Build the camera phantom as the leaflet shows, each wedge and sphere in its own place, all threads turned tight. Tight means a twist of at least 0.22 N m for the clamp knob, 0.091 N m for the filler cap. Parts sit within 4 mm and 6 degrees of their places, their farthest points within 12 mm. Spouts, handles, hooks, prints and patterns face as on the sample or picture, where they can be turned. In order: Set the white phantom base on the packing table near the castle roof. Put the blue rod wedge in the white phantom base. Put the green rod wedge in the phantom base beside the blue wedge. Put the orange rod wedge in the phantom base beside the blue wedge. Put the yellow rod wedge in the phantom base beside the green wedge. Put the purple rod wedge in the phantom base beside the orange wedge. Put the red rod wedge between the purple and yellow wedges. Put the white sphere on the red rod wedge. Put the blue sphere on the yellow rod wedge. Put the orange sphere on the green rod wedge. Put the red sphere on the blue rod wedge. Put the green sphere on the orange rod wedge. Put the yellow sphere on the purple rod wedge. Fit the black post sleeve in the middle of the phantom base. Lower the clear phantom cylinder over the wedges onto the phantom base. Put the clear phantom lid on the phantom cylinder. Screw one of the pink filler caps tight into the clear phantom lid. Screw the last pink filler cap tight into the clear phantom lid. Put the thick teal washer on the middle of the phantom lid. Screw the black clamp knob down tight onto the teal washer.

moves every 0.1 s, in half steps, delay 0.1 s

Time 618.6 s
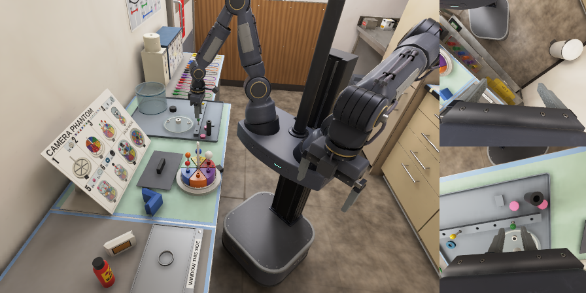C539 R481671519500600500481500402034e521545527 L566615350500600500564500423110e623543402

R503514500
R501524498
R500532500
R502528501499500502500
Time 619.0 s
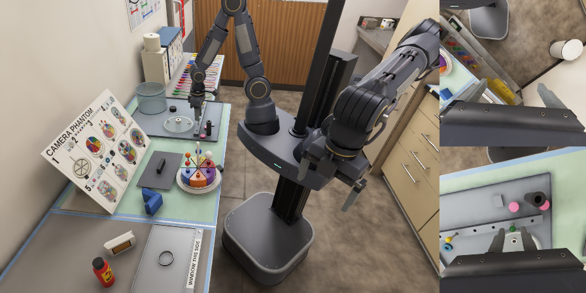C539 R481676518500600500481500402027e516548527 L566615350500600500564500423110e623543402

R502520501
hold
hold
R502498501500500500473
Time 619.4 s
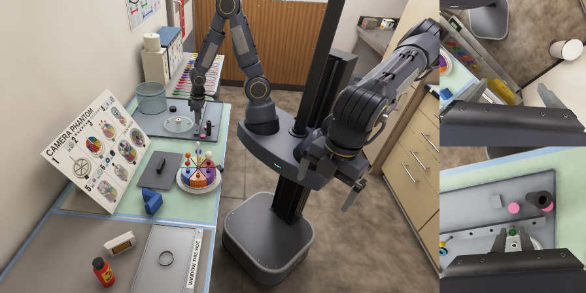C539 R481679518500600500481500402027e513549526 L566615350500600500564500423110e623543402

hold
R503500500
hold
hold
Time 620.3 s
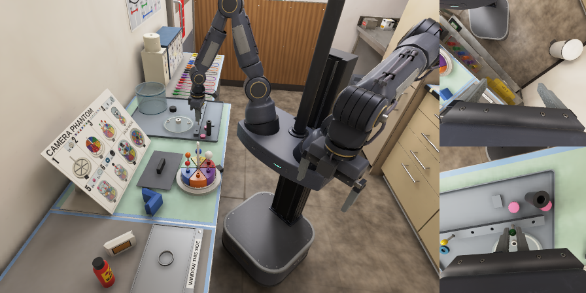C539 R481675518500600500481500402014e519546527 L566615350500600500564500423110e623543402

R507440488500486500500
R511454473500482500500
R517470448500478500500
R526482424500476500500
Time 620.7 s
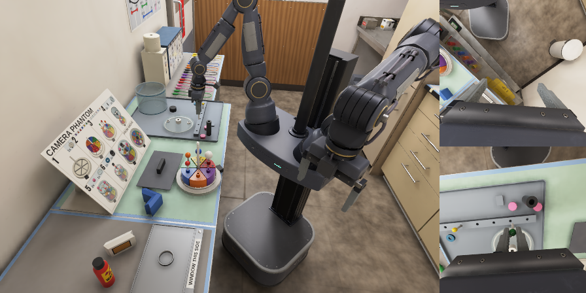C539 R482664516500600500491500400014e529543527 L566615350500600500564500423110e623543402

R533486397500472500500
R537484382498468499500
R541484378498464499500
R542484376498464499500
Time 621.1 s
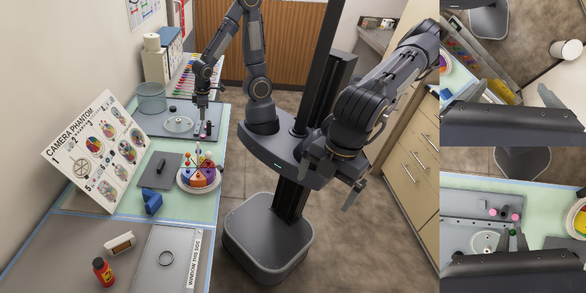C539 R488660494500600501512501401014e529543527 L566615350500600500564500423110e623543402

R542484373498464499500
R541484370498464499500
R543484369498464499500e425518443
R543482372498464499500
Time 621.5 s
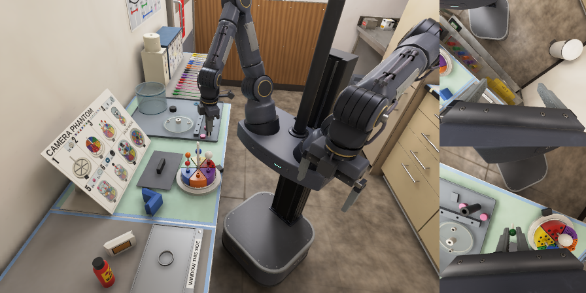C539 R497657467500600501539501408014e517545521 L566615350500600500564500423110e623543402

R539482376498466499500
R530484382497466500500
R507486395497468500500
R481486413500470500500
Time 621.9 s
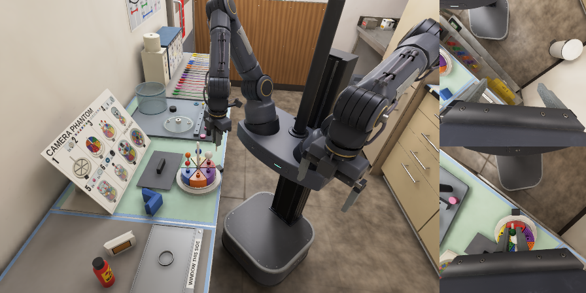C539 R504653439500600500562500421014e504550504 L566615350500600500564500423110e623543402

R451486429500470500500
R432486438499472502500
R436490456497478500500
R450496469500482500500e472526481
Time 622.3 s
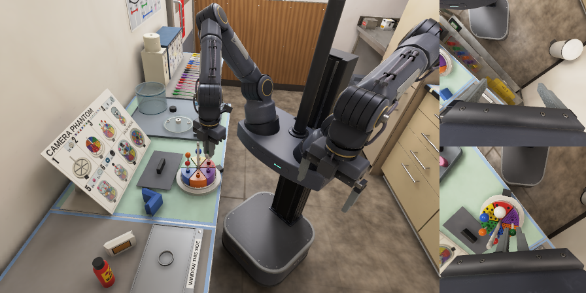C539 R495650422500600500578500437014e496557492 L566616350500600500564500423110e623543402

R469512484500486500500
R488528493499490502500
R496530499499494502500
R500524503
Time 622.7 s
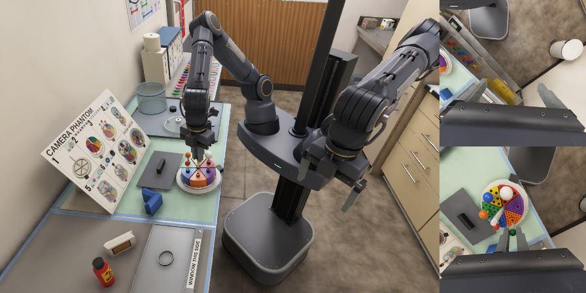C539 R487654417500600500585500447014e491562488 L566615350500600500564500423110e623543402

R503514502
R502506501
hold
hold
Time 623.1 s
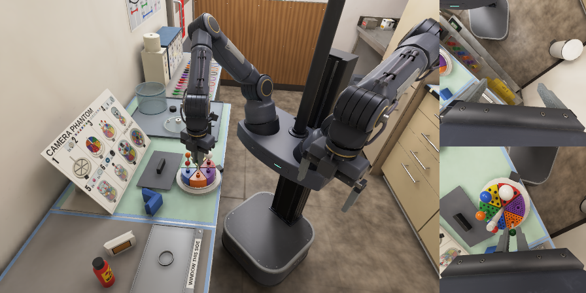C539 R487657417500600500585500447014e490563487 L566615350500600500564500423110e623543402

hold
R500508503
R500516503
R502518501
R502518501
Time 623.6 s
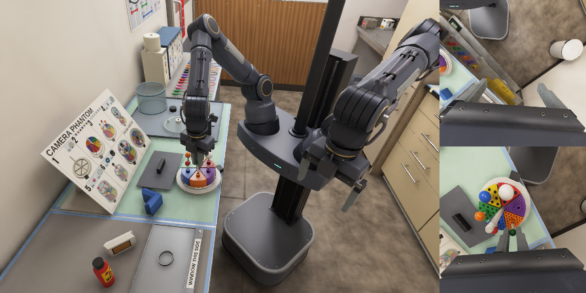C539 R487658417500600500585500447014e490563487 L566615350500600500564500423110e623543402

R502518501
R500520503
R500522503
R500520503
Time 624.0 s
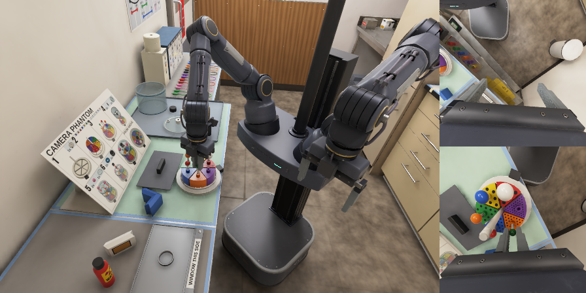C539 R487663417500600500585500447014e488565485 L566615350500600500564500423110e623543402

R500514503
R500510503
hold
hold
R500510503500500500510
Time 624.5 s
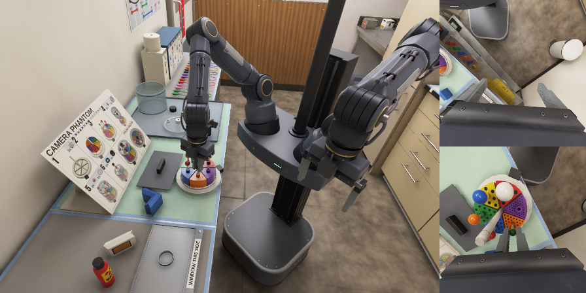C539 R487664417500600500585500447014e488565485 L566616350500600500564500423110e623543402

R500510503500500500507
hold
hold
hold
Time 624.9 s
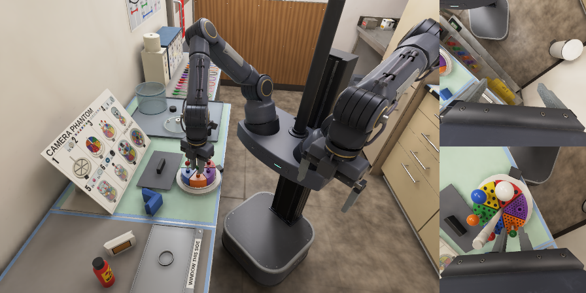C539 R487665417500600500585500447024e488566484 L566616350500600500564500423110e623543402

hold
hold
hold
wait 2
R502488501
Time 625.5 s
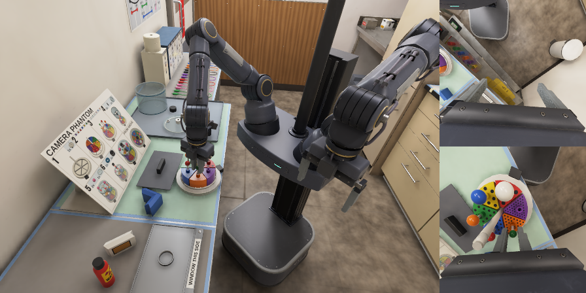C539 R487665417500600500585500447021e488566484 L566615350500600500564500423110e623543402

R502474501
R500456503500508500500
R499440504500514500511
R490444510500518500500
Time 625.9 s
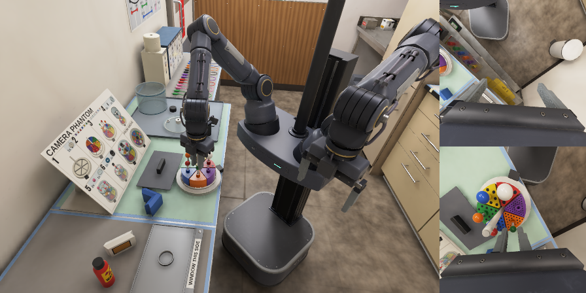C539 R487658417500600500582500443021e490564486 L566615350500600500564500423110e623543402

R476460515500518500500e502492524
R452480526500520500500
R435496539500522500500
R430504555500526500500
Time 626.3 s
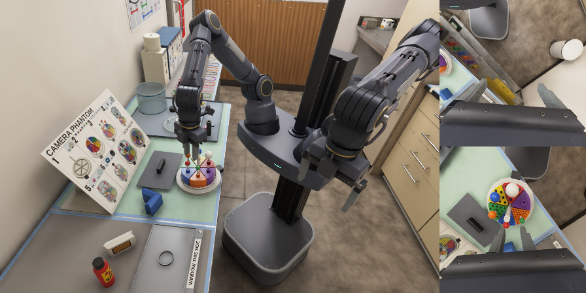C539 R479651421500600500574500432032e491561492 L566616350500600500564500423110e623543402

R434508570500530500500
R457510586500530500500
R483510598500530500500
R502508615500532500500
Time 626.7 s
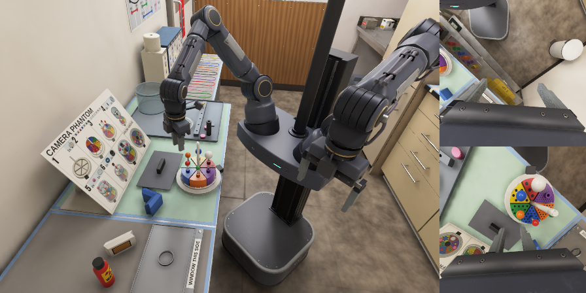C539 R468653438500600500557500418032e492559501 L566615350500600500564500423110e623543402

R514508627500534500500
R520510629500534500500
R520510631500534500500
R518508627500532500500
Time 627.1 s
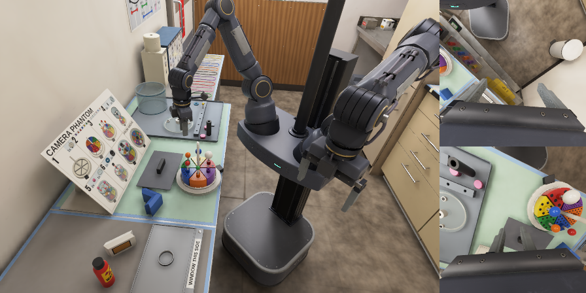C539 R471656469500600499531499405032e508549520 L566615350500600500564500423110e623543402

R520510626500534500500
R521510627503534500500
R520510629503534500500
R519510630500534500500
